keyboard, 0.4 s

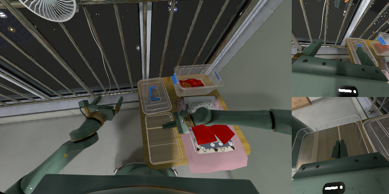R 107 561 130, -83 55 -9, -12 0 99, 2. L -184 438 242, 14 36 92, 99 -9 -12, 110. Base. Camera 1090, 0 87 50, 100 0 0

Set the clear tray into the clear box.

R> d36 r71 w34 e12 j2 x2
